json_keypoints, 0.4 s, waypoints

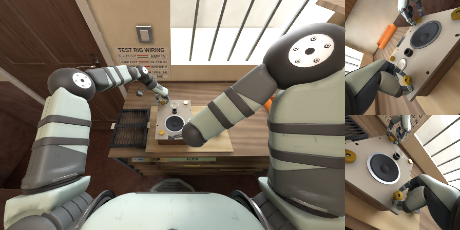R 381 -78 127, 0 1 -100, 99 -15 0, 15, tips 12 20 104, 13 59 106, 5 36 59, -8 34 54. L 575 58 126, 0 1 -100, 10 100 1, 16, tips 13 -19 104, 12 -60 105, 5 -37 62, -9 -34 55. Base. Head 0 55. Camera 127 2 635, 57 0 -82, 0 -100 0
{"right": {"points": [380.9, -78.2, 247.1, 363.2, -74.9, 127.1, 398.1, -80.2, 127.0], "thumb": [12.0, 20.0, 104.1], "index": [12.9, 59.3, 105.6], "middle": [5.0, 36.5, 58.9], "ring": [-8.2, 33.7, 54.0]}, "left": {"points": [574.3, 56.9, 246.4, 576.4, 75.7, 126.5, 572.9, 39.7, 126.3], "thumb": [12.8, -19.5, 104.5], "index": [12.5, -59.9, 104.9], "middle": [5.2, -36.7, 62.0], "ring": [-8.5, -33.9, 55.2]}, "base": [0.0, 0.0, 0.000], "head": [0.002, 0.960]}

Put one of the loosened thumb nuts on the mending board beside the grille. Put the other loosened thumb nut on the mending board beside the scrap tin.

{"right": {"points": [381.1, -77.8, 246.5, 366.8, -67.8, 126.6, 395.3, -86.9, 126.5], "thumb": [12.1, 19.8, 104.1], "index": [12.9, 59.3, 105.5], "middle": [5.0, 36.3, 62.1], "ring": [-8.2, 33.6, 55.4]}, "left": {"points": [574.5, 56.9, 245.3, 583.4, 72.8, 125.3, 565.0, 41.5, 125.3], "thumb": [12.3, -19.8, 104.5], "index": [12.6, -59.8, 105.4], "middle": [4.8, -36.2, 61.7], "ring": [-8.5, -33.4, 54.5]}, "base": [-0.3, 0.2, 0.000]}
